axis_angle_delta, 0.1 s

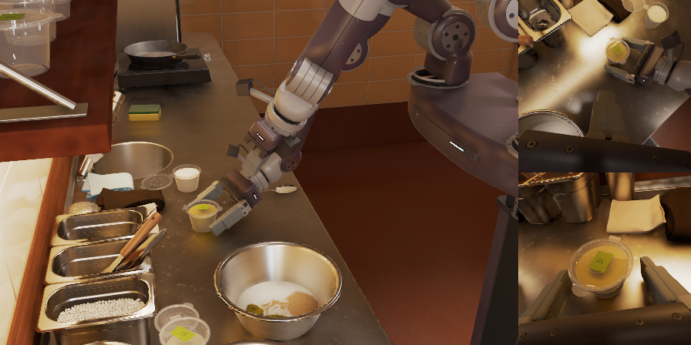R 592 -148 23, 85 29 -45, 31 -95 -1, 94. L 517 -9 205, 35 -40 -85, -76 -65 -1, 0. Camera 697 916 676, -18 -87 -46, -98 21 0

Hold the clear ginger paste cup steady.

right position: 0.0 0.0 0.0; rotation: -0.78 0.28 -0.56 0.1
left position: -0.1 0.0 0.1; rotation: 0.30 -0.20 -0.93 0.1; gripper: 0.0
